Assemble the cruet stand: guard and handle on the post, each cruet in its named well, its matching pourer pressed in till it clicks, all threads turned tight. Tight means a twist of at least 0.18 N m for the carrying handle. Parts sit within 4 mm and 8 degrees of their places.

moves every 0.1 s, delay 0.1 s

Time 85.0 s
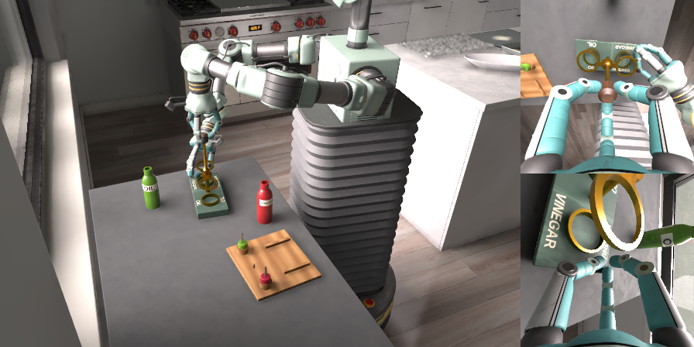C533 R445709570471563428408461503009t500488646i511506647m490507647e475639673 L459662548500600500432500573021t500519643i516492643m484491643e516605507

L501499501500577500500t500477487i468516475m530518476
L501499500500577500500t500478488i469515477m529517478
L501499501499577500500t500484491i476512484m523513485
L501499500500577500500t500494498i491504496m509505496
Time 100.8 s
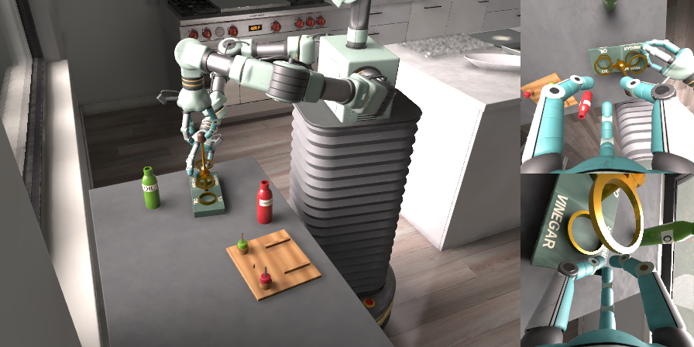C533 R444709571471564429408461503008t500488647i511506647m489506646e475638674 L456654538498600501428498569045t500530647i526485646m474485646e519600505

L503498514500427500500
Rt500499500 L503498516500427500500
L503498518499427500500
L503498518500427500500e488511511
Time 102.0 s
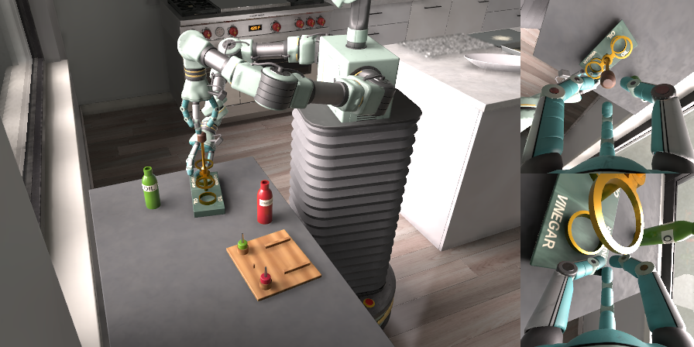C533 R444709571471564429408461503009t500488646i511506647m489506646e475638674 L457653551500600499520499402045t500530647i526485646m474485646e513608511

L502499500500427501500
L501499500500439501500
Rt500499501 L501499500500462500500
hold
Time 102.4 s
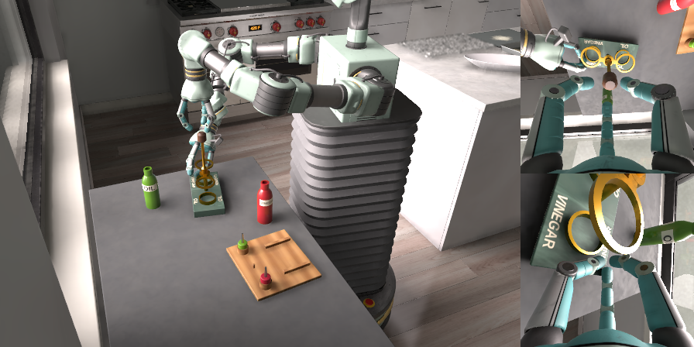C533 R444709571471564429408461503009t500488646i511506647m489506646e475638674 L457654551500600499579499439045t500530647i526485646m474485646e512611511

hold
L502499501
hold
hold
hold
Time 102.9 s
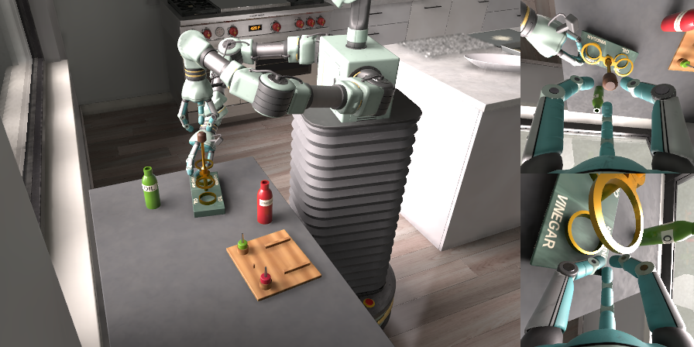C533 R444709571470564429408461503009t500487646i511506647m489506646e475638674 L457654551501600499587499451045t500530647i526485646m474485646e512611511

Rt500498500
hold
L502499500
L502500499
Rt500499501
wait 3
R501500501 L502504499t500498500i498501500m503502500
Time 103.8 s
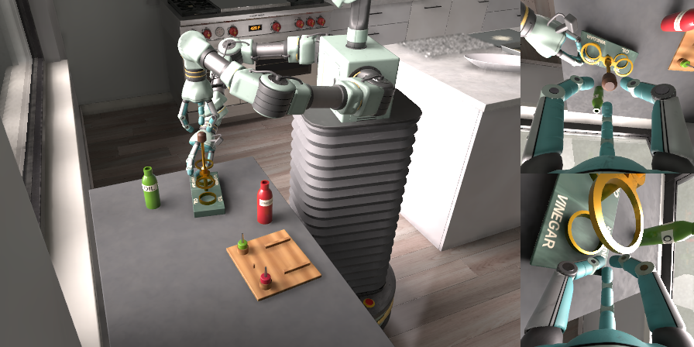C533 R444709571471564429408461503009t500488647i511506647m489506646e475638674 L457654551501600499587499451045t500530647i526485646m474485646e512612511

R502501501 L503510498501500501500t500491497i490506496m511506496
R502502501 L503516497t500497499i497502499m504502499
R502504502 L502519497t500491497i489507496m511507495
L502517498t500501501i501499501m499500501
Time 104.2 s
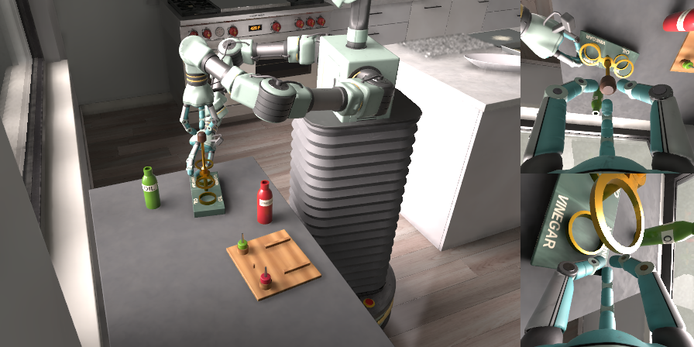C533 R444709571471564429408461503008t500489646i511506647m489506646e475638674 L458658550500600500587500451031t500525645i520488644m481489644e512615508

R501505502 L501513500t500492498i490506497m510506496
Rt500496502 Lt500486494i482510491m518510491
Rm499500501 L501503501t500503502i504498503m495497503
Lt500507503i506496504m493495504
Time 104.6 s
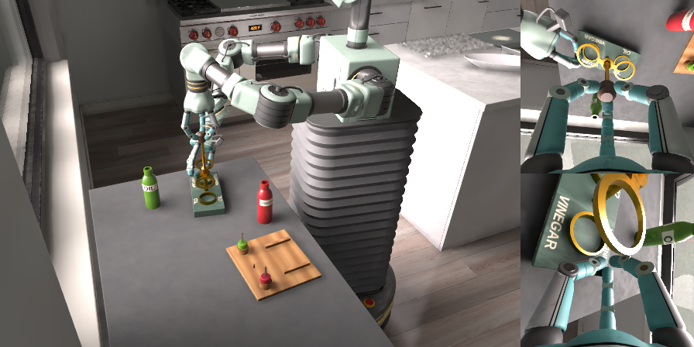C533 R445709571471563428408461503007t500490646i511506647m490507646e475639674 L458661550500600500587500451023t500520644i518490644m483491644e512618508

Rt500495503 Lt500494498i490505496m510505496
Rt500494503 Lt500478489i472516482m528516482
Lt500467480i462522468m539522468
Rt500493503m498499501 Lt500473483i465520470m536520470
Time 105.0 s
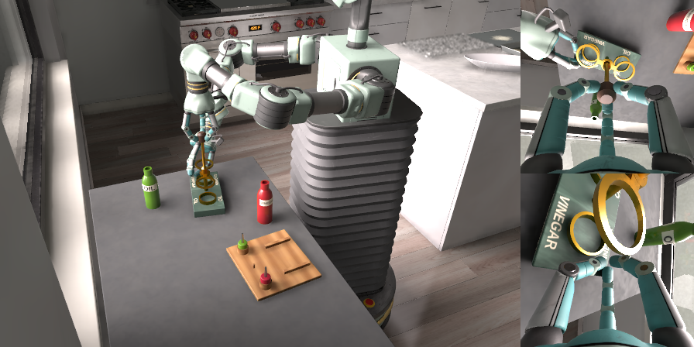C533 R445709571471563428408461503007t500490646i511506647m490507647e475639674 L458662550500600500587500451021t500518644i517490644m483491644e512618508

Li465520471m535519471
Rt500492503 Lt500474484
Rm497499500
Rt500492503
Rt500492503
hold
Rt500492503
Rm497500501
Rt500491503 L500497500
Rt500491504 L500496501
hold
Rm496500502
Lm536518471
hold
Rt500491504m496501502
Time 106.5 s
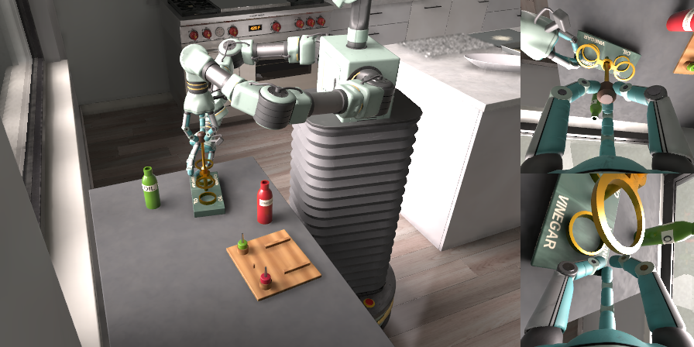C533 R444709571470563428408461503008t500488646i511506647m490506646e475639674 L458662550500600500587500451021t500518644i517490644m484491644e512618508

L501496501500502500500
L501496501500512500500
L500496500500523500500
L500496500500532500500
L500497500500535500500
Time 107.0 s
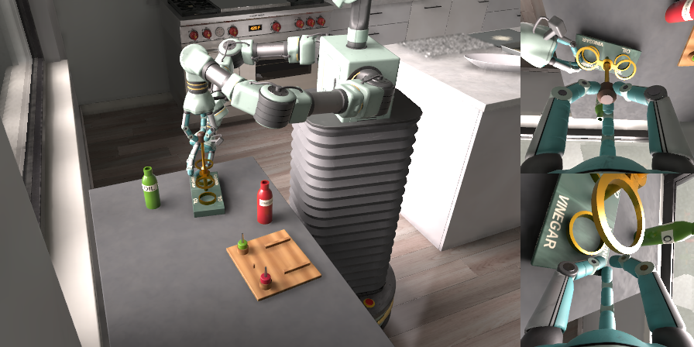C533 R444709571470563428408461503008t500488646i511506647m490505647e475639674 L458662550500600500576500435021t500518644i514489644m481493645e512617508

Rm496502501 L501497500500537500500i469522473m539515470
L501497501500536500500i471524473m541512470
L501497501500529500500i473526473m542510469
Rt500490504m496502502 L501496501500522500500i475528473
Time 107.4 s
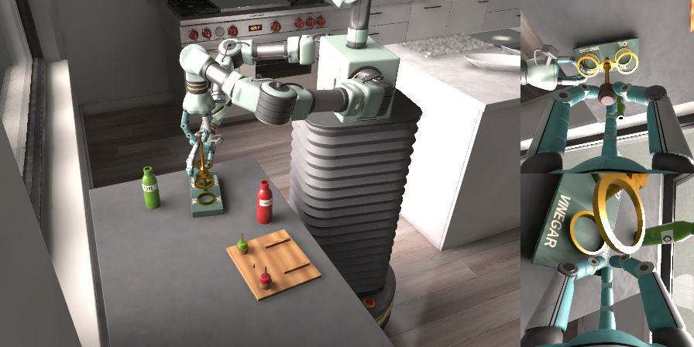C533 R444709571470563429408461503008t500489646i511506647m489506646e475639675 L458662550500600500545500410021t500517643i509484643m479498645e513615508

L501496501500516500500i477530474m544507469
R501499501500500500500 L501499501500499500500t499475484i478532473m545505469
Rm496502502
L502499502500494500500t499475484i477534472m544503470
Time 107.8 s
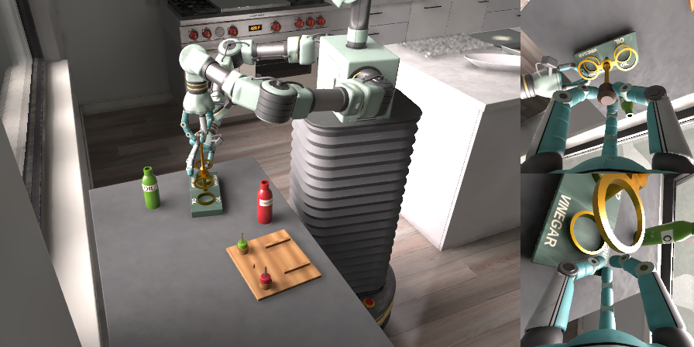C533 R444709571470563429408461503010t500487647i511506647m488507647e475639675 L457662549500600499539500408021t500517643i510484644m481498644e513614508

hold
Lt499475484i476535471m543503470
Rt500493502
R502502500m499501500 Lt499475484i477536471m544501469
R503504500t500494502m500501500 Lt499475484i478537471
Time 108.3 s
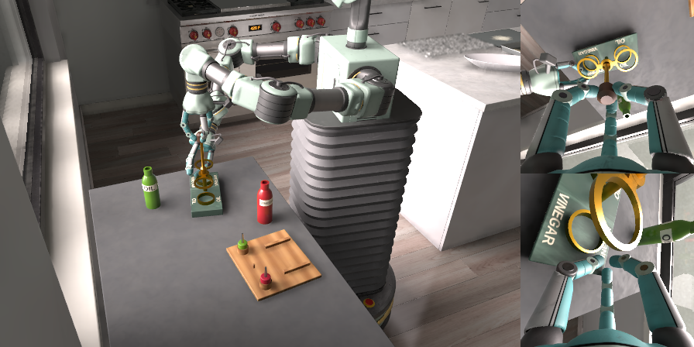C533 R444709572470563429408461503012t500486647i511506647m487507648e475638675 L457662549499600499540500409021t500517644i511485644m481498644e513615508

R503505500 L502499501500503500500t498475484m544500470
R503506501t500495502m501500500 L502499501500507500500t498475484i478538470
Rm501499500 L502499501500509499500t498475484m544499470
R501498501500500500500 L501499501500498500500t498475484i478539470m544498470
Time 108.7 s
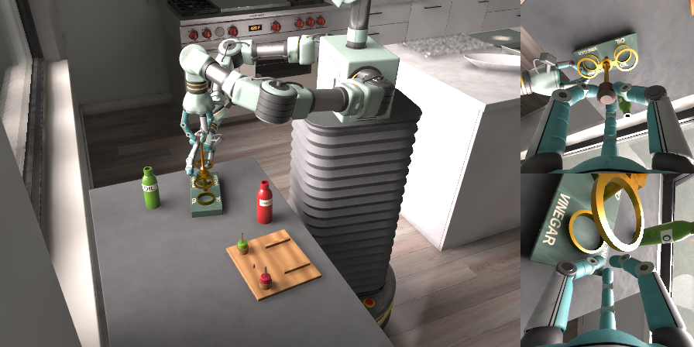C533 R444709572470563428408461503011t500487646i511506647m487508647e475639675 L457662549499600499538500408021t500517644i512485644m482497644e513615507

Rt500494503m501498499 Lt498475484i479540470m545497470
Rm501498499 Lt498475484i479541469m544497470
Rt500496502 Lt498475484
R502500499 Lt498475484
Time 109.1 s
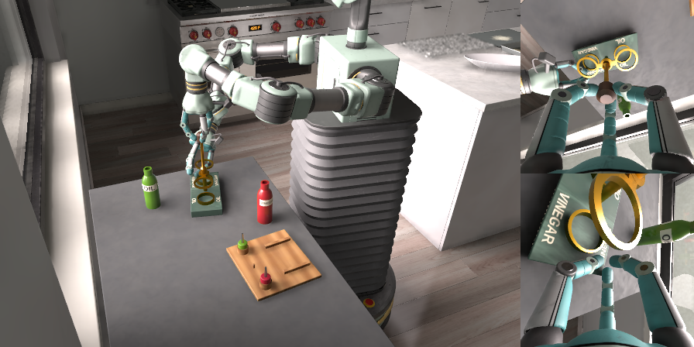C533 R444708572470563428408461503011t500485647i511506647m489507647e475639676 L457662549499600500541500409020t500517644i514485644m483496644e513615508

Rt500498501 Lt498474484
Lt498474484
Rt500499501 Lt498475484
Rt500499501 Lt498475484
Rt500499501 Lt498475484
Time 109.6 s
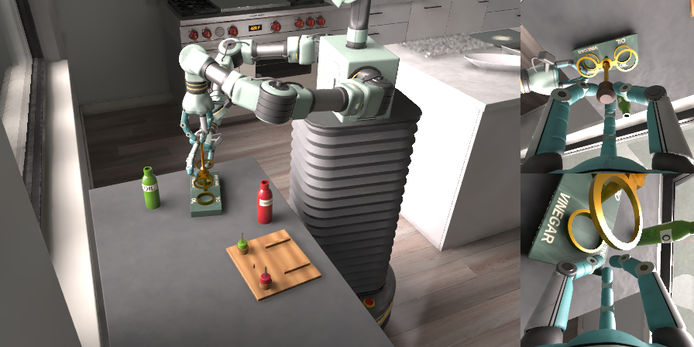C533 R444709572471563428408461503010t500486647i511506647m489506647e475639675 L457662549499600500541500409020t500517644i514486644m483496644e513615508

Rt500499500 Lt499483491i478529479m533502480
Rt500499500 Lt500496498i495507497m507501497
Rt500499500 Lt500501500i500499500m499500500
Rt500500501 Lt500502500i502499500m498498500
Lt500503500i503499500m498497500
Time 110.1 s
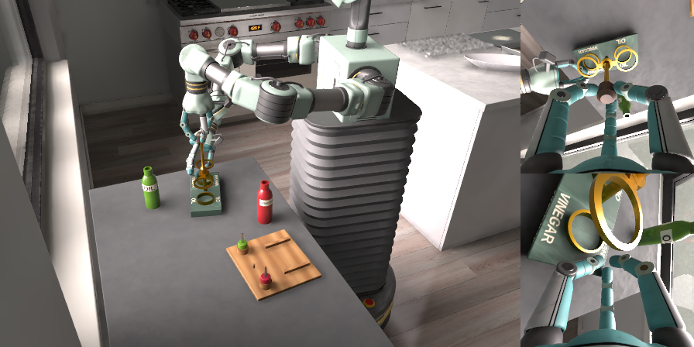C533 R444709572471563428408461503010t500486647i511506647m489506647e475639675 L457662550499600500540500408025t500520644i515484645m480496645e513615508

Lt500503500i504499500m499497500
Rt500500499 Lm499497500
Rt500500499 Lt500501500
Lt500499500
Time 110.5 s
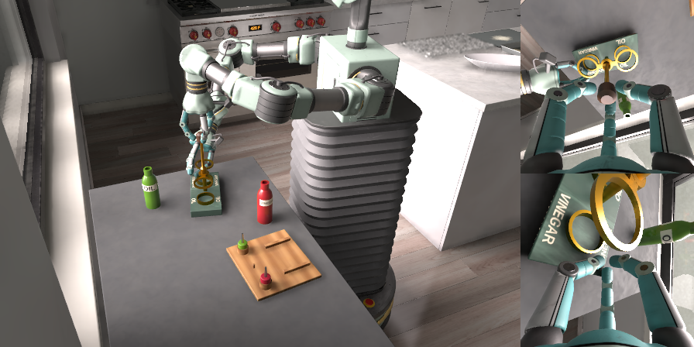C533 R444709571471563428408461503009t500487646i511506647m489506647e475639675 L457663550499600499540500408031t500522644i518483645m478493645e513615508

Lt500500501i501500500m498498500
R502497503 L502496500t500504501i504501501m497496501
R506493511499501499500 L501487500500502501500t500506502i506502502m497494502
R510486518499502496500t500493501i505504500m495503500 L501478500500505502500t500509501i509500501m495493501
R512478521497505490500t500485500i513508500m488507500 L499473500501510504500t500516501i514495501m488490501
R513470518496508485500t500478500i519511500m481511500 L497473499501517507500t500518500i515493500m486490500
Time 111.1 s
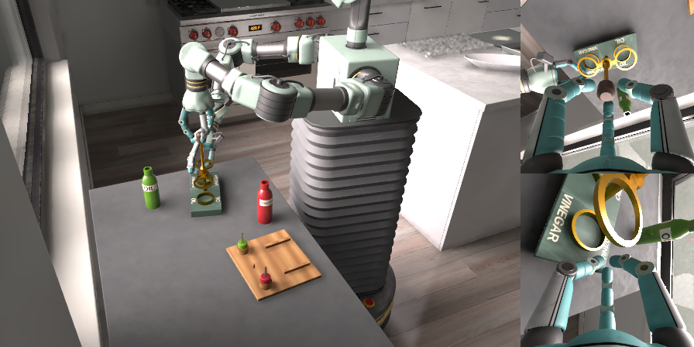C533 R445707574471563428408462504011t500486647i512506647m488507646e476638678 L457660549498600500538500408040t500528646i524484646m475488646e513613508

R512463511495510481500t500475499i523513500m477514500 L492477497501525510500t500513500i512494500
R511458503494511479500t500481500i519511500m481511500 L486482495500532513500t500507500
R510454497495511478500e503448494 L478489492498537516500m497498500
R510453494495511478500e504448489 L471493490497540518500
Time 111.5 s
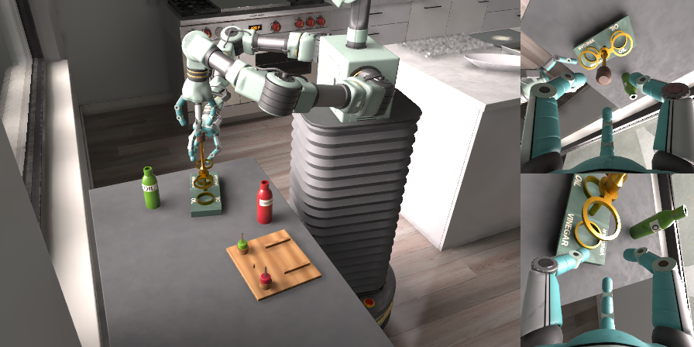C533 R449694579477565427403485518067t500457647i536521647m464521647e477624683 L453651549487599503508504400073t500545646i538478646m462478646e516609505

R510452493495512478500e505456492 L467497489495541519500
R510453493496512478500t500499500e505470497 L465499489493541519500
R511453494496512478500e505479501 L466501490490541520500
R511454494496511479500 L466505490488540521500
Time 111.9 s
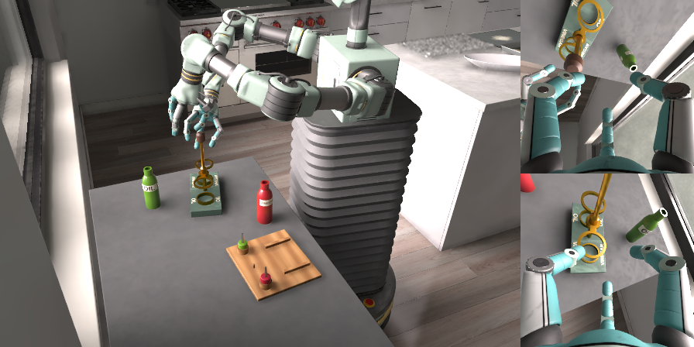C533 R451681577482566427405507530074t500455647i539523647m461522646e479612682 L443650545470595507467497406074t500545646i539477646m461478646e517611503

R510458495497510481500 L469511490487539522500
R509464495497508483500 L471517491485538522500
R507472496498506487500 L474523492483537523500
R505480498499504491500 L475526492481536523500
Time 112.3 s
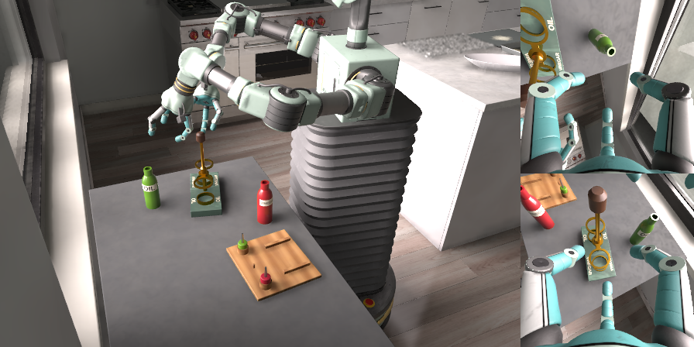C533 R454665575490567426414532541074t500455647i539523647m461523646e480607684 L430655541450586512429468437074t500546646i539477646m461477646e519619499

R504488499 L476529493480535523500
R503494500500501498500 L478529493478533523500
L482529495478530523500
L486528496479526521500
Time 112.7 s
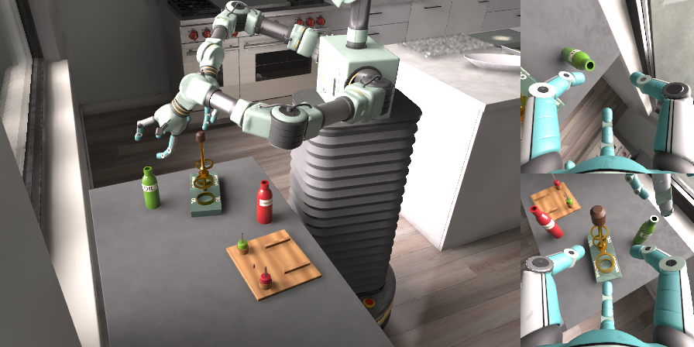C533 R455662574492567426417537543074t500455647i539523647m461523646e481606684 L421664539435574516424438479074t500546646i539477646m461477646e521630495

L492527498482521518500
L496524499486516514500
L499520499491511510500
L500514500494506506500
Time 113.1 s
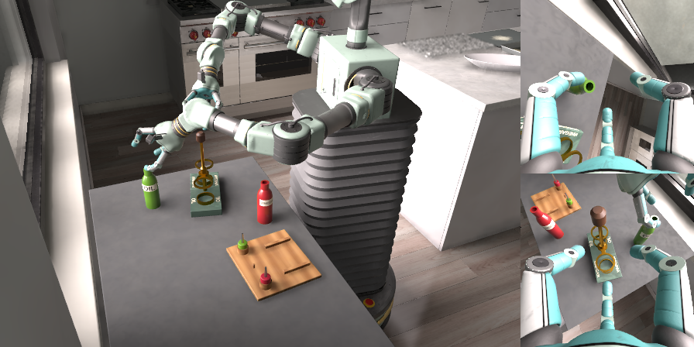C533 R455662574492567426418537543074t500455647i539523647m461523646e481606684 L417673538425564519437423511074t500546646i539477646m461477646e524638492

R501499501 L500508501
hold
hold
hold
